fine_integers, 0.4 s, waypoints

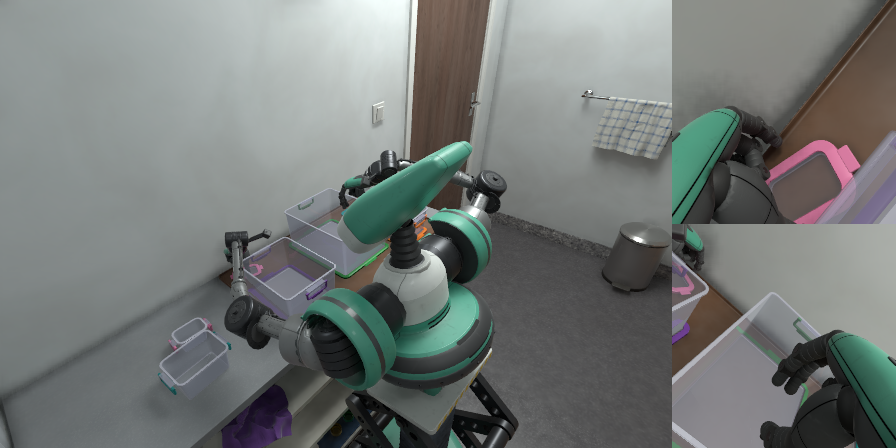R 462 -248 242, 13 2 -99, 98 17 14, 33, tips 15 22 124, 24 71 125, 7 71 125, -10 40 66, -21 39 60. L 723 60 30, 0 0 -100, -94 33 0, 58, tips 15 3 124, 15 -96 125, 6 -44 74, -10 -40 66, -21 -39 59. Base. Camera -286 542 866, 61 -58 -54, -71 -70 -6
46159,-24833,24207,19682,23308,1605,3342,1510,2242,12430,2366,7081,12538,657,7088,12519,-975,4022,6589,-2112,3866,5982,72306,5981,3039,18168,-25604,50,5798,1463,315,12442,1468,-9617,12544,633,-4350,7441,-956,-4013,6609,-2131,-3901,5949,0,0,0

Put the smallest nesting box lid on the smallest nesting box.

46165,-24825,24220,19682,23308,1604,3338,1474,2269,12422,2369,7076,12540,660,7083,12522,-978,4027,6586,-2085,3860,5989,72271,5991,1286,18172,-25608,48,5786,1471,305,12445,1473,-9637,12541,631,-4341,7441,-958,-4014,6623,-2109,-3916,6005,-5,14,5
